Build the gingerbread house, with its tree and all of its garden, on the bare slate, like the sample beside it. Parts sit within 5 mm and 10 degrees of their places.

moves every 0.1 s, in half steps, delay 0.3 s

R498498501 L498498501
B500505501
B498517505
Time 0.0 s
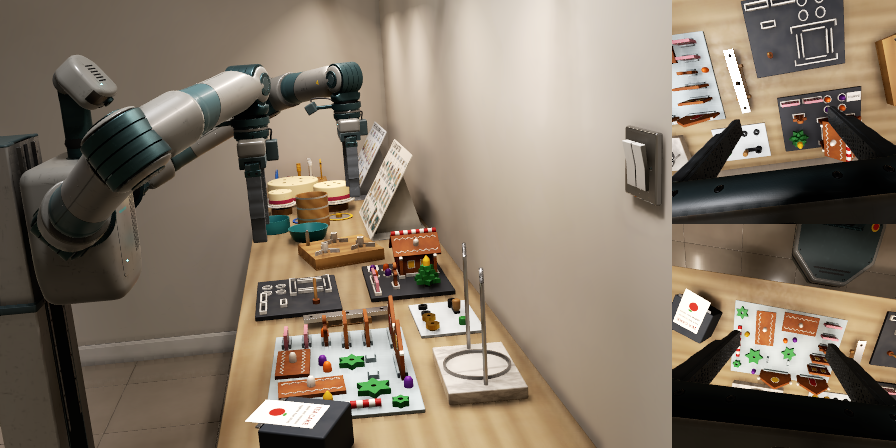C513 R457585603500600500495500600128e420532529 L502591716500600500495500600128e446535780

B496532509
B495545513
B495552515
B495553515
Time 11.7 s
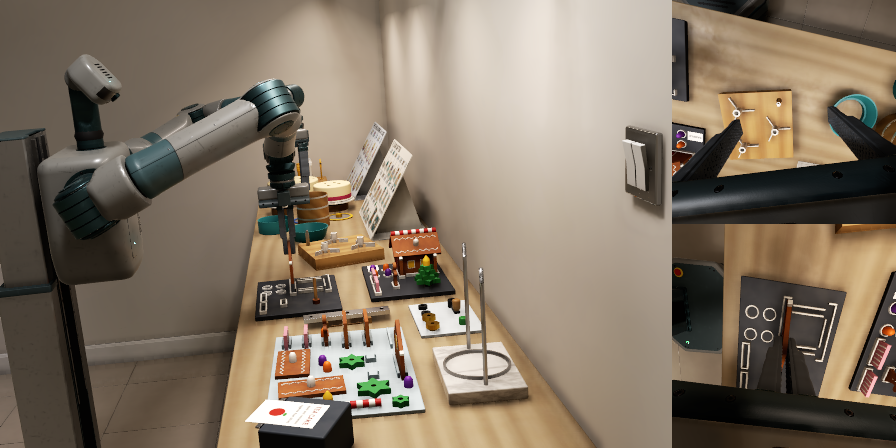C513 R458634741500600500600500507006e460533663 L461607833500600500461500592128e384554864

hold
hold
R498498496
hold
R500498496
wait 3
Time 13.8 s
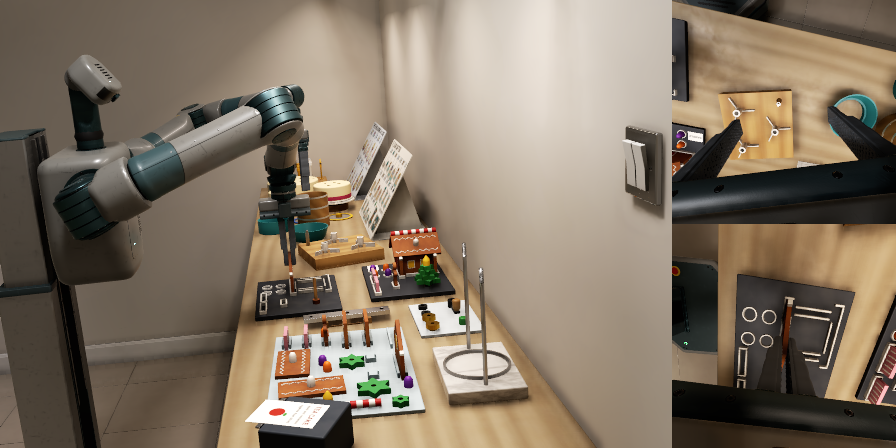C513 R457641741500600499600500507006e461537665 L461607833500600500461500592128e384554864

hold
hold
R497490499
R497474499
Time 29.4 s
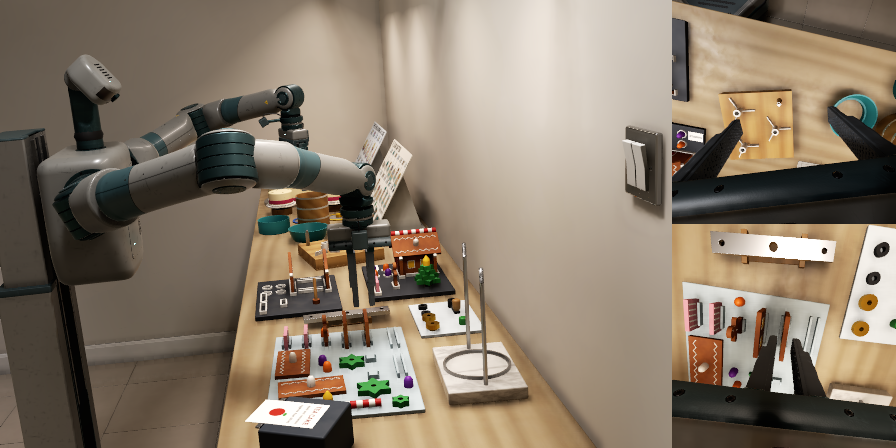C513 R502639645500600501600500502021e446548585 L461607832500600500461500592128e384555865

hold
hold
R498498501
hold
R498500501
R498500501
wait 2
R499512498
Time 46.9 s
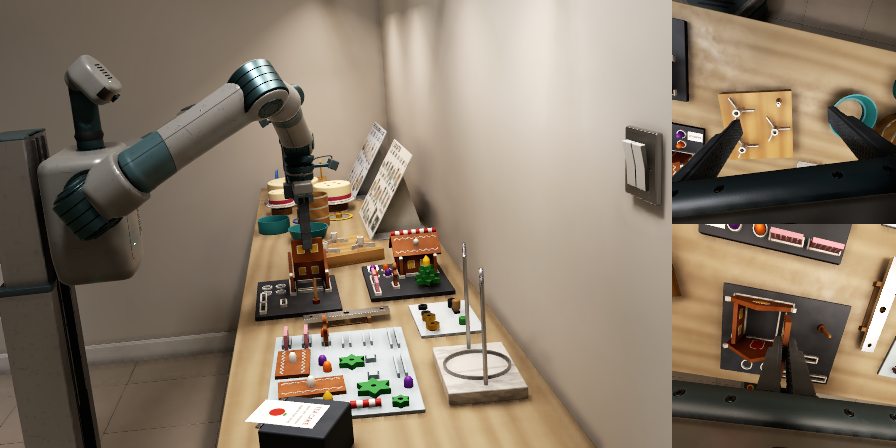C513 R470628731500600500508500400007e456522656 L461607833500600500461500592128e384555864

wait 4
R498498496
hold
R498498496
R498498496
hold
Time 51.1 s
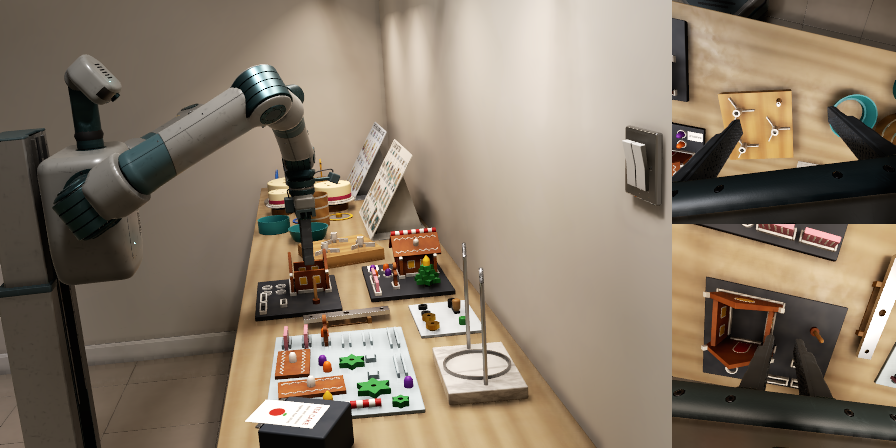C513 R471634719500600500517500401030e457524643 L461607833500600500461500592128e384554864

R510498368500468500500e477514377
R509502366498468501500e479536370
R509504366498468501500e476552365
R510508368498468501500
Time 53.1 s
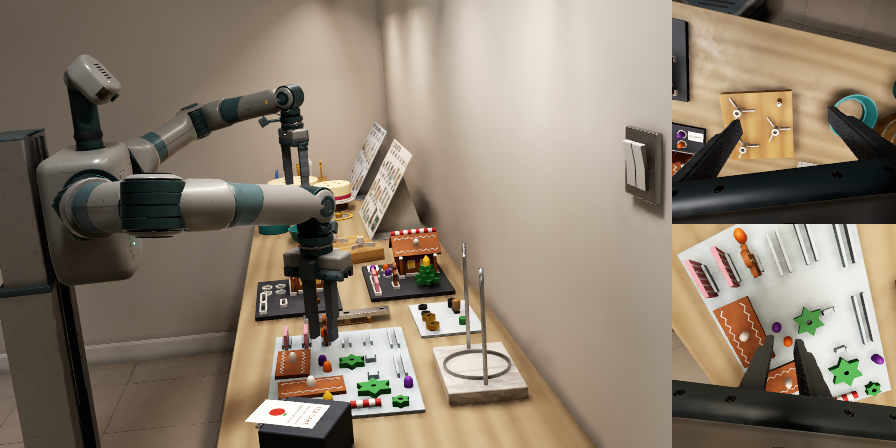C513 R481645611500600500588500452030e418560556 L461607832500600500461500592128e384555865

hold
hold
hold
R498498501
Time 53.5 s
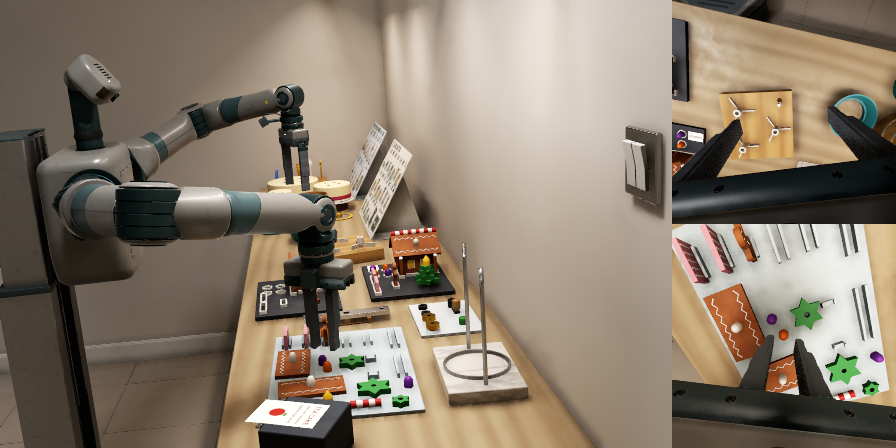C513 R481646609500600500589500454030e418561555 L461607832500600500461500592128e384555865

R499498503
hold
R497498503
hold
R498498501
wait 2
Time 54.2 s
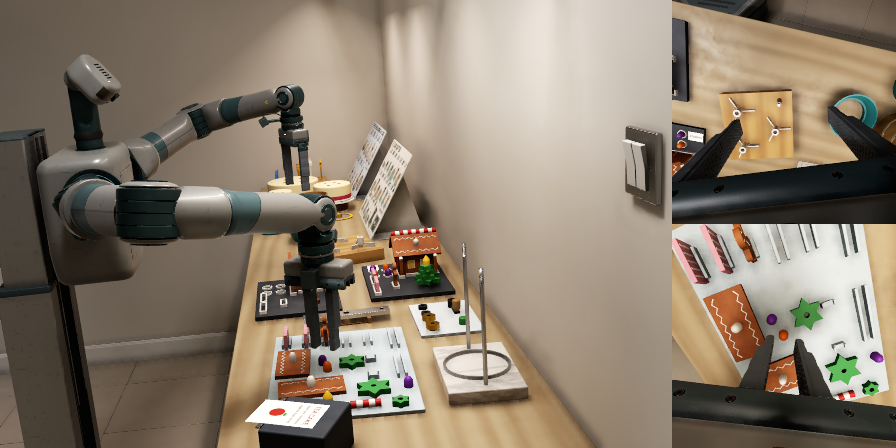C513 R481646610500600500589500454030e418561555 L461607832500600500461500592128e384555865

R498512501
R498528501
R498544501
R500552500
R500546500
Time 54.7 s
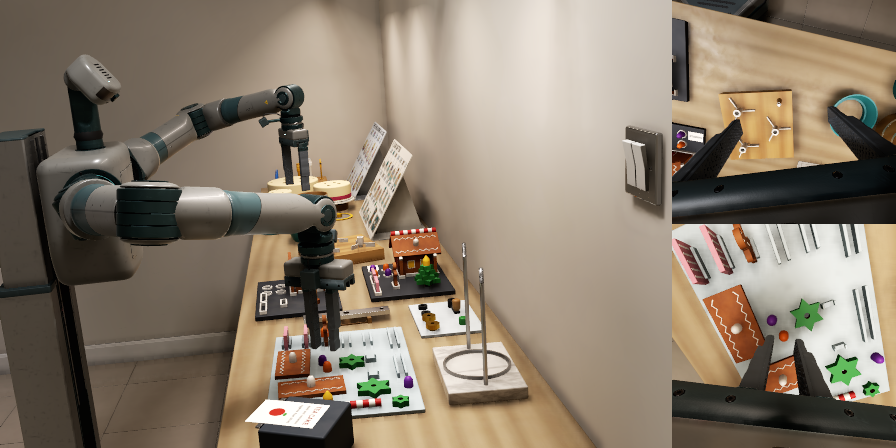C513 R481649610500600500589500454030e418562556 L461607832500600500461500592128e384555865

R497534499
hold
R497506499
hold
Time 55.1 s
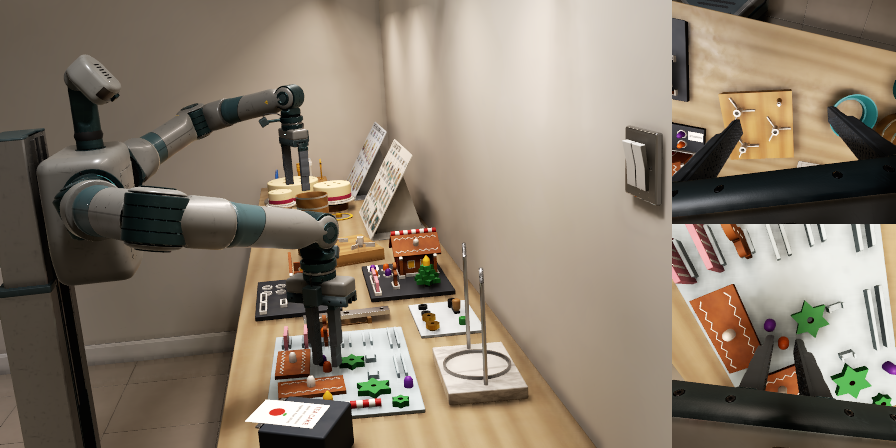C513 R481656610500600500589500454030e420564556 L461607832500600500461500592128e384555865

hold
hold
R498498501500500500497
R498498501500500500496
R498498501500500500497
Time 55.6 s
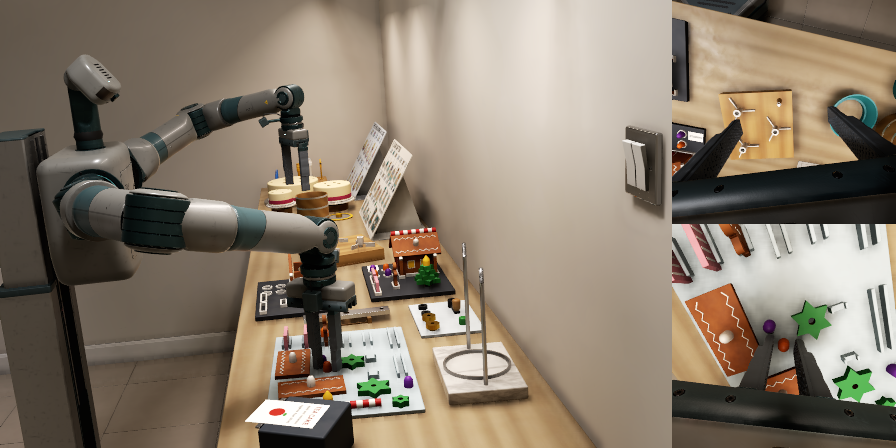C513 R481657610500600500589500454030e420565556 L461607832500600500461500592128e384555865

hold
R497498499500500500497
hold
R497498499500500500497
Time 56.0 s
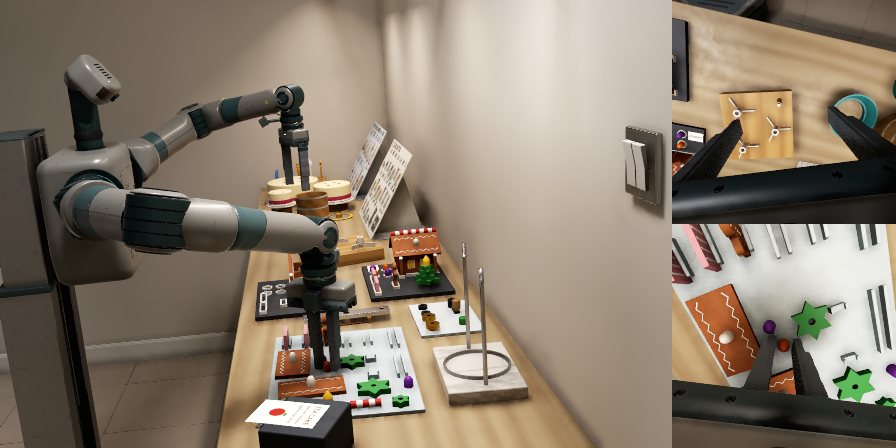C513 R481657610500600500589500454024e420565556 L461607832500600500461500592128e384555865

hold
R498498501500500500497
hold
hold
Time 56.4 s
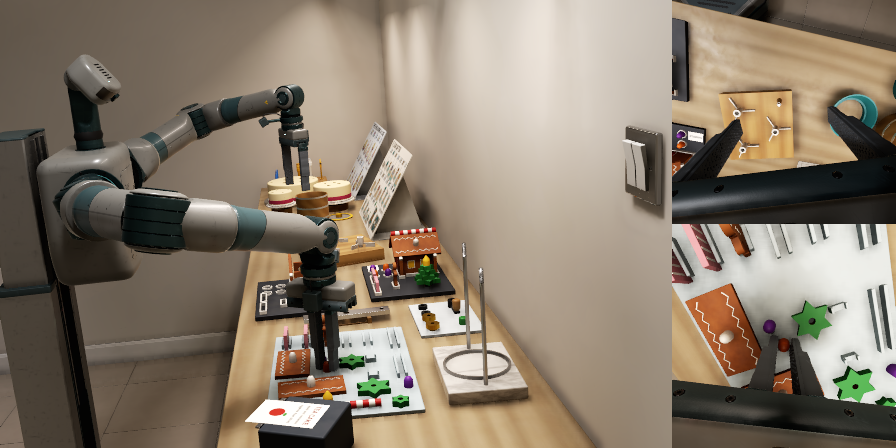C513 R481657610500600500589500454018e420565556 L461607832500600500461500592128e384555865

R499498498500500500497
R499490498
R498474501
R496452510
R491436530500504500500e505472507
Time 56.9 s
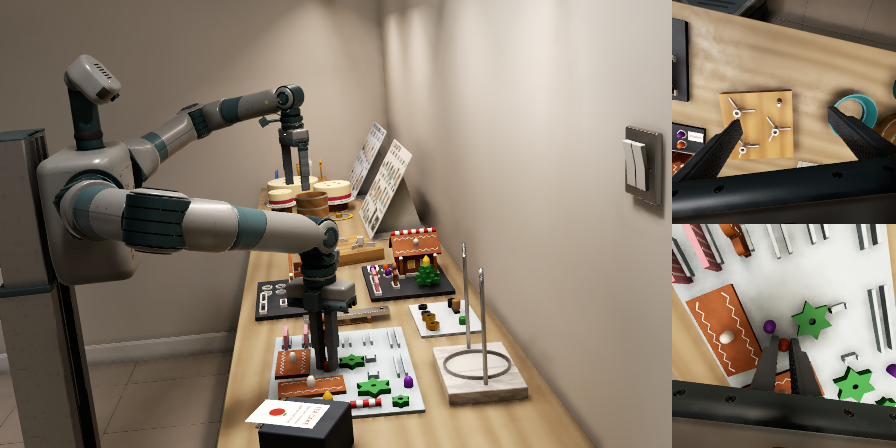C513 R481657610500600500589500454016e420565556 L461607832500600500461500592128e384555865

R485428558500510500500e518462516
R477426585500514500500e534458529
R473430607500516500500e544454538
R470434616500518500500
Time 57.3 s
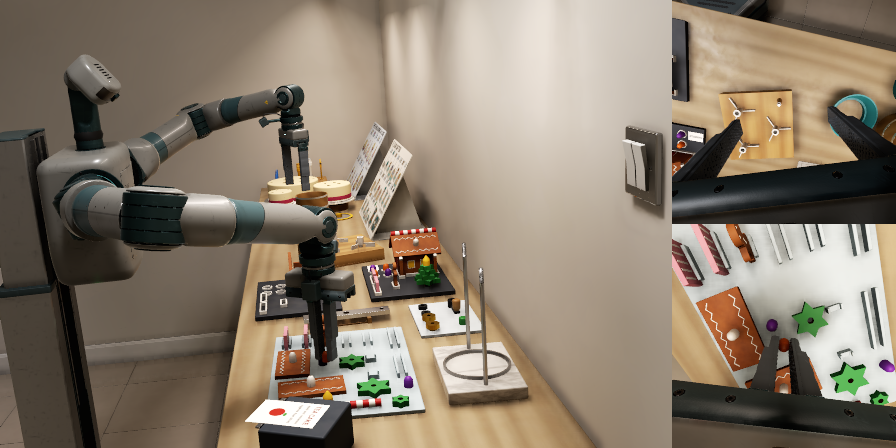C513 R480648614500600500588500452016e420561557 L461607832500600500461500592128e384555865

R470442621500520500500
R471446623501520502500
R467452624501520502500e566450575
R468454626503520501500e564448582
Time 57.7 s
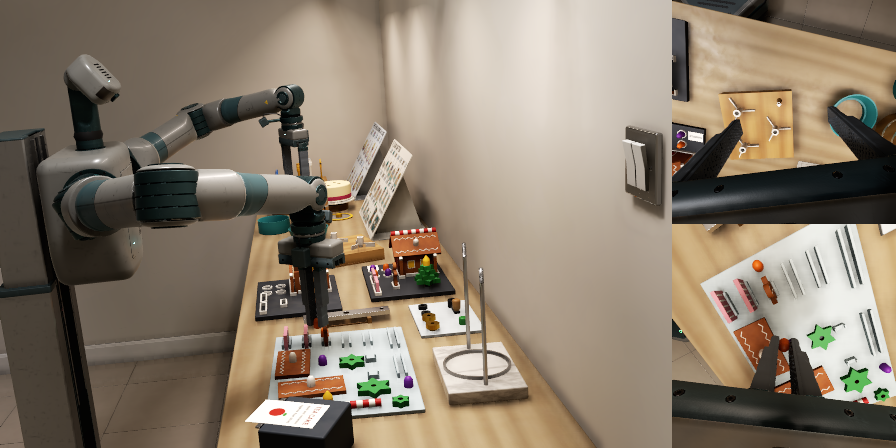C513 R476638631501600500583499444016e429553564 L461607832500600500461500592128e384555865

R468456626502520499500e561444589
R469460628502520499500
R469464628500520500500
R467468629501522502500
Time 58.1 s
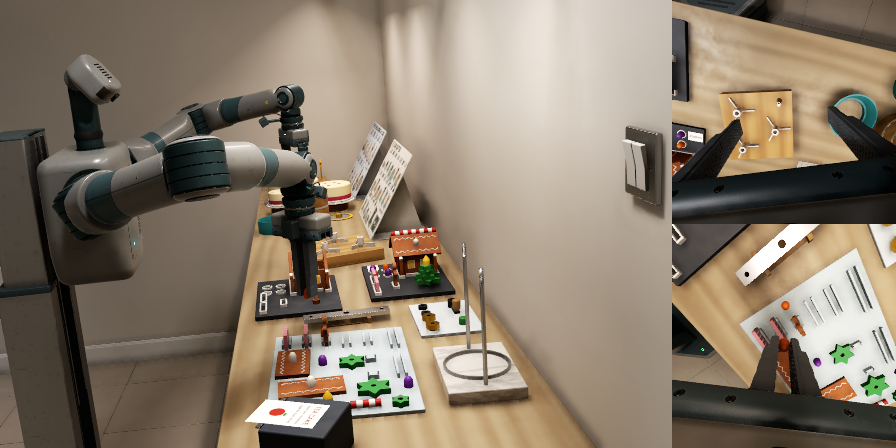C513 R471628655500600500574500433016e440544578 L461607832500600500461500592128e384554865

R467470629503522501500e551456617
R467474629502522499500
R467476629502520499500
R468482630502520499500
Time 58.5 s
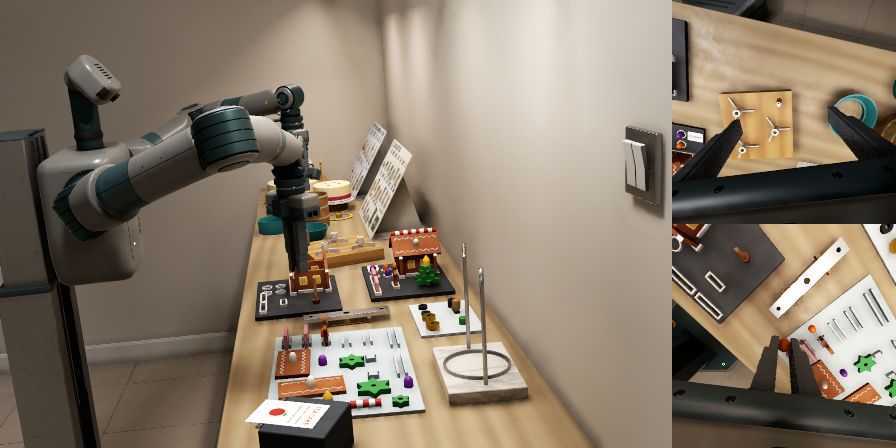C513 R466623675500600499567499425016e450536597 L461607833500600500461500592128e384555865

R466488631503520501500
R468492630502522499500e524478635
R466498631502522499500e518482638
R468504630502522499500e512488638
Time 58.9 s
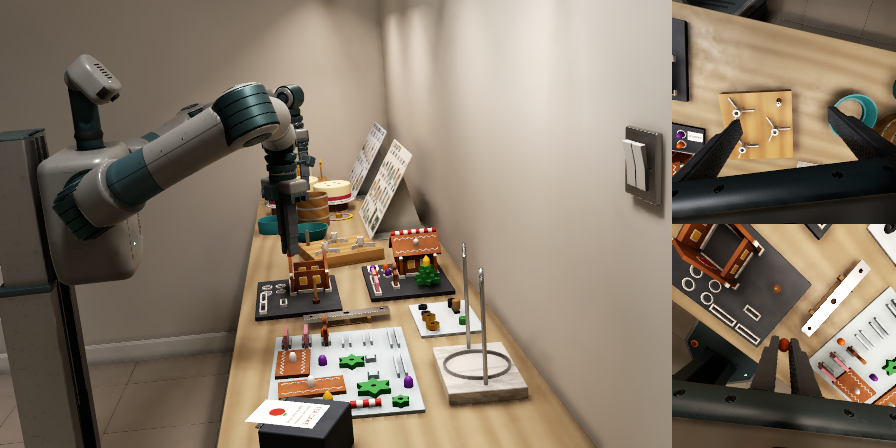C513 R461620698500600499557499418016e456529619 L461607833500600500461500592128e384554865

R467518629502520499500e511502636
R468532626502520499500e507512636
R470548616502520499500e506526630
R474568604502518499500e507540621
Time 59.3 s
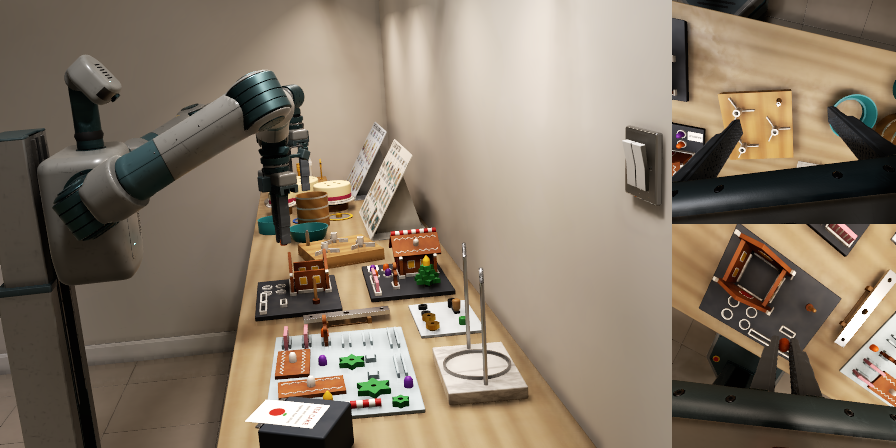C513 R455620721500600499545499411016e458526643 L461607833500600500461500592128e384555865

R480580582502514499500e508550598
R485584554e508552572
R491572530502504499500
R496552510
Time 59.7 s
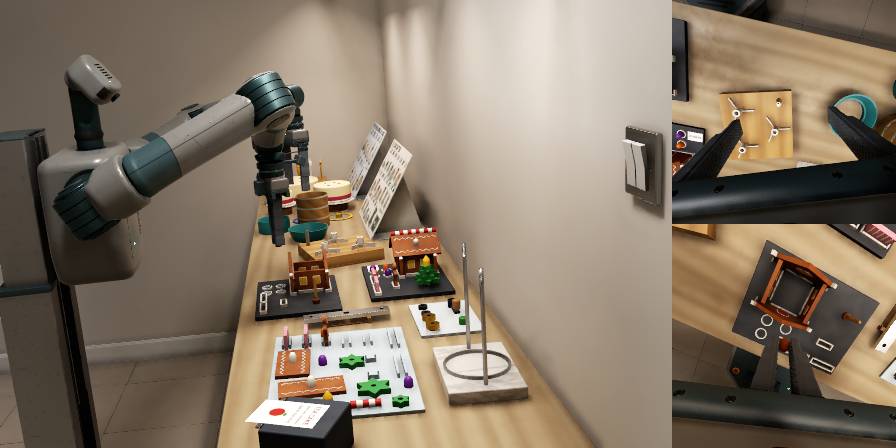C513 R451629741500600499535499406016e459532665 L461607833500600500461500592128e384554864

R496530502
hold
R497504499
hold
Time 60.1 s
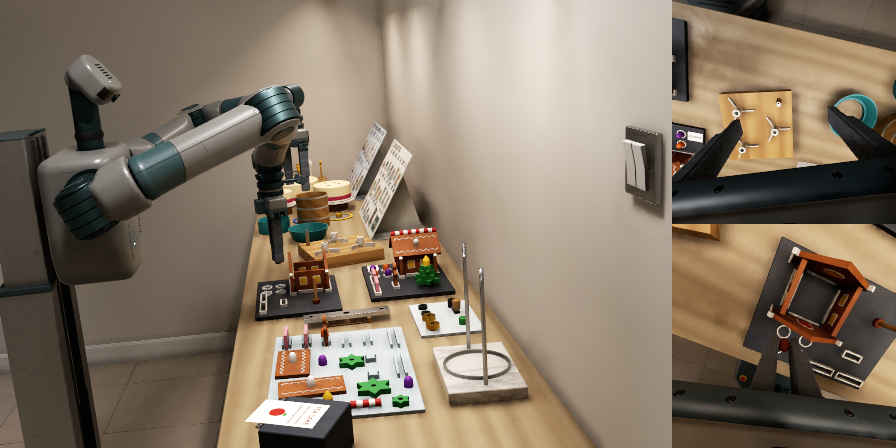C513 R449641747500600499532499405016e460538671 L461607833500600500461500592128e384554864

hold
hold
hold
hold
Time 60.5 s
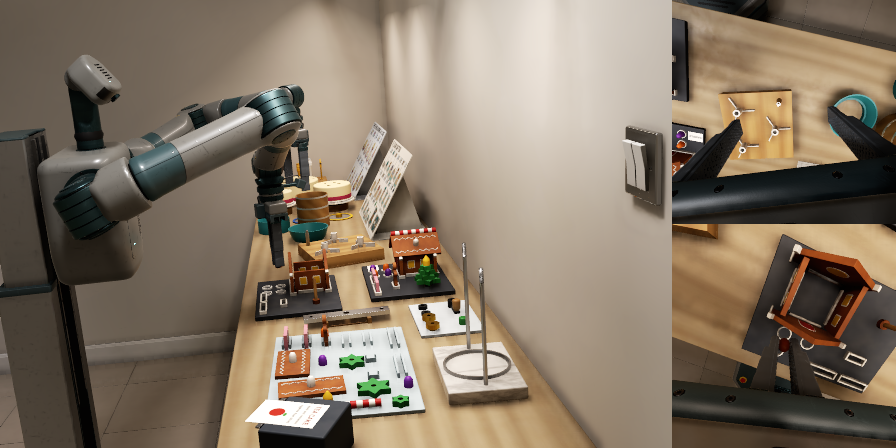C513 R449642747500600500532500405016e461538671 L461607833500600500461500592128e384554864

R498498496
R500498494
hold
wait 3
R497510499
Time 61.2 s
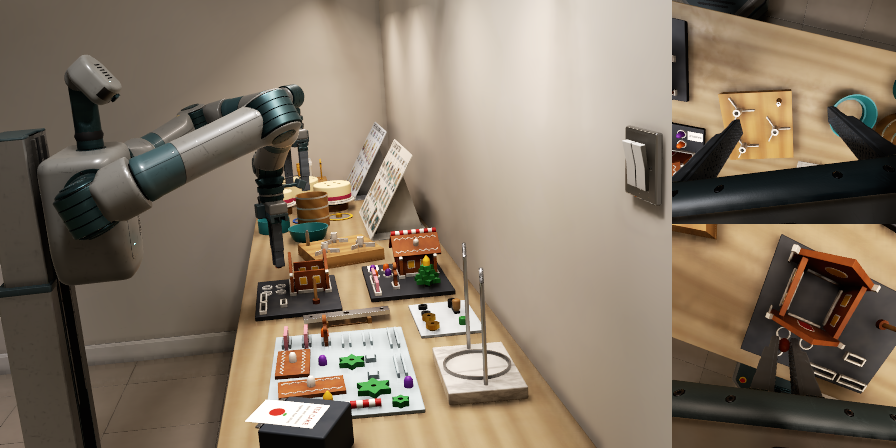C513 R449642746500600500532500405016e461538671 L461607833500600500461500592128e384554864

R497524499
R497542499
R499554498
R499552498
R497544499
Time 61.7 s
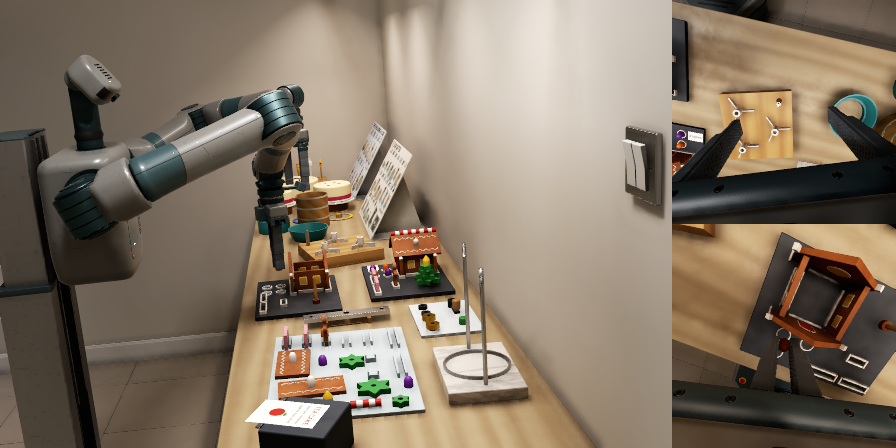C513 R449646747500600500532500405016e461540672 L461607833500600500461500592128e384554864

R497530499
R497522499
hold
R499504498
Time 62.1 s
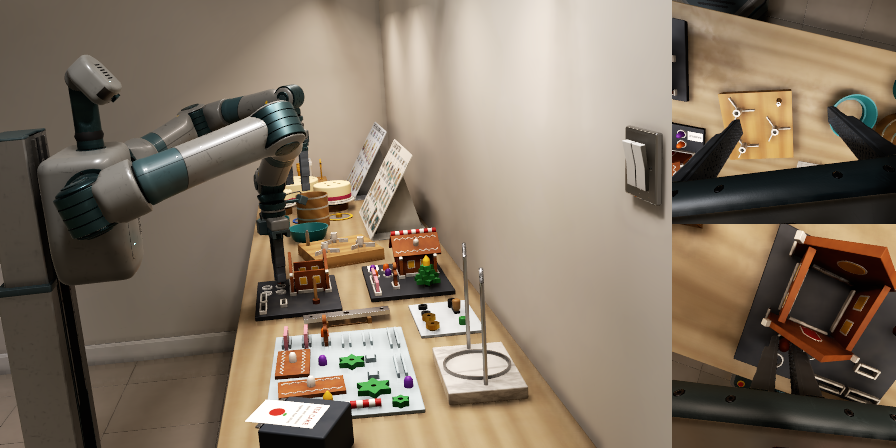C513 R449654747500600500532500405016e462546674 L461607833500600500461500592128e384554864

hold
hold
R499498498500500500515
hold
hold
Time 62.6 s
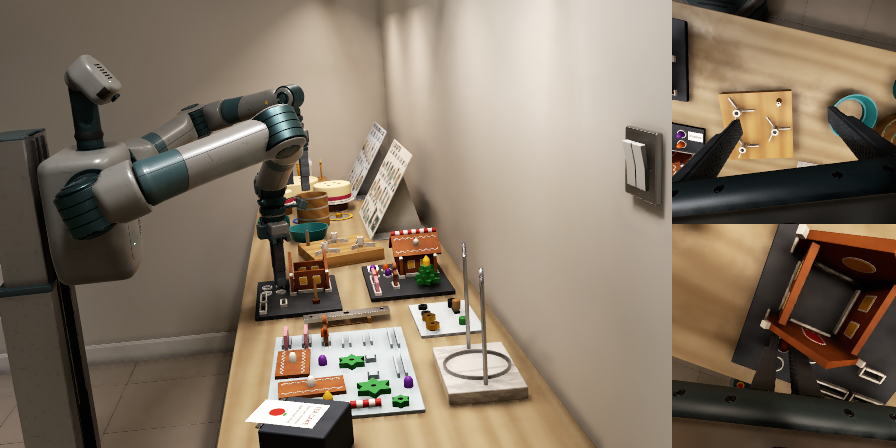C513 R449656747500600500532500405016e463547674 L461607833500600500461500592128e384554864

hold
R499488498
R499472498
R499446498
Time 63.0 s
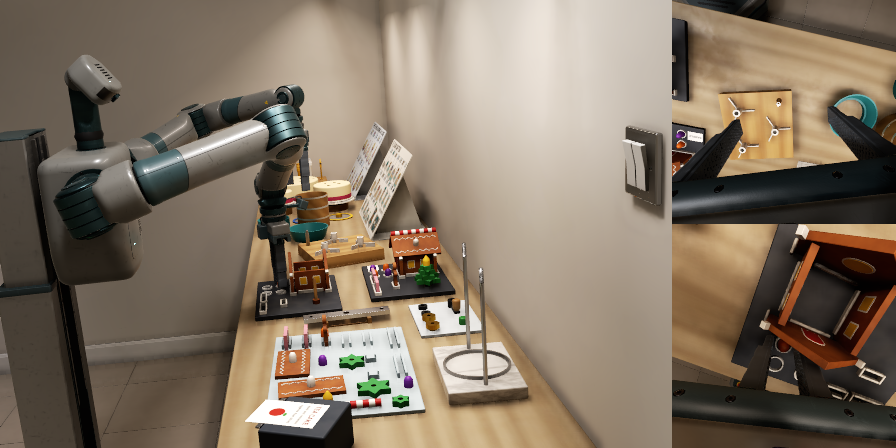C513 R449656747500600500532500405031e463547674 L461607833500600500461500592128e384554864

R497416497
R499396487
R501390471e485432454
R505400444
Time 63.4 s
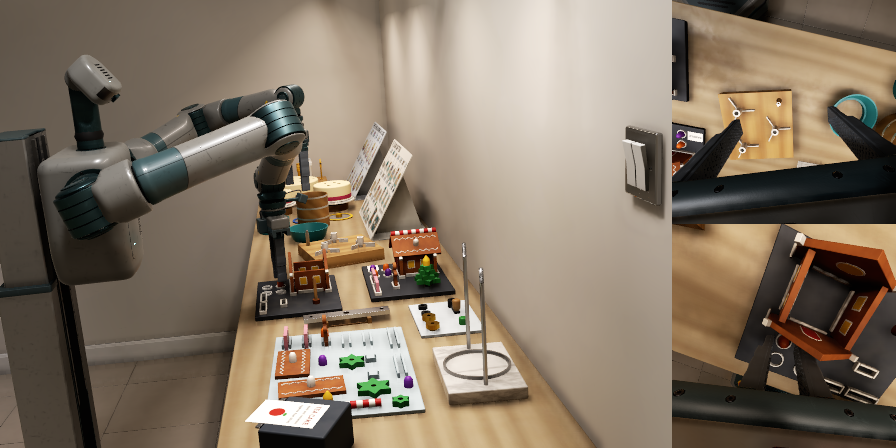C513 R450648747500600500532500405031e462542672 L461607833500600500461500592128e384554864

R510418414
R516436387
R521454372
R525468366
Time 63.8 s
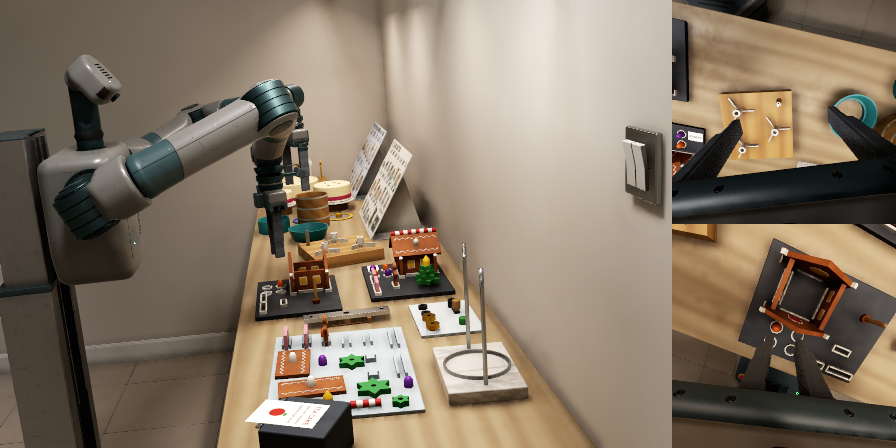C513 R451631739501600500532500405031e459530661 L461607833500600500461500592128e384554864

R526480364
R528488365e485502365
R530494364e479508366
R533498365e474514370
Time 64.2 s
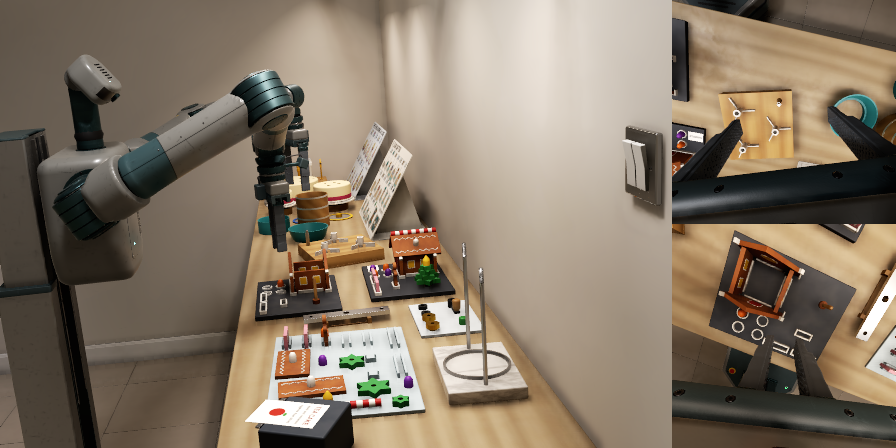C513 R455624717500600500532500405031e458527637 L461607832500600500461500592128e384554864

R537502365e470524371
R540504367e464526376
R542508368e459528381
R542510368e456532388
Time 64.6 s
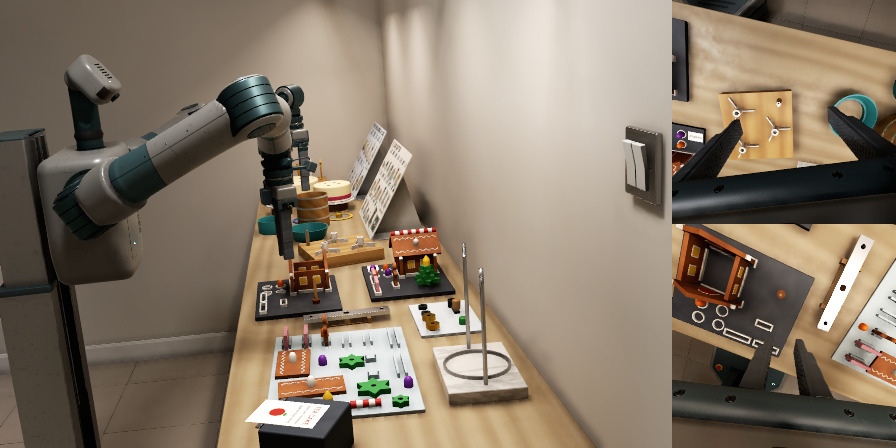C513 R462624691500600500532500405031e454529613 L461607833500600500461500592128e384554865

R545512369e454536394
R548514372500502500500e453540403
R551516373e452540411
R554518374
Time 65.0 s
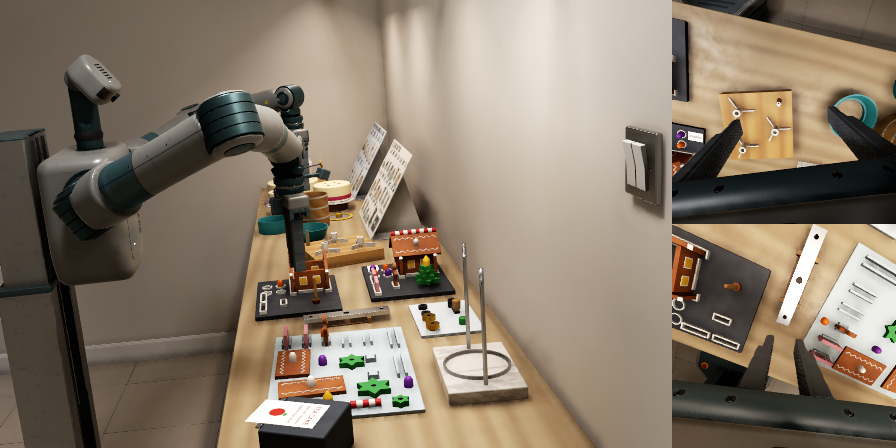C513 R469626671500600500532500405031e446534592 L461607833500600500461500592128e384555865

R556518373
R556520375
R560520378
R562522379e474532463
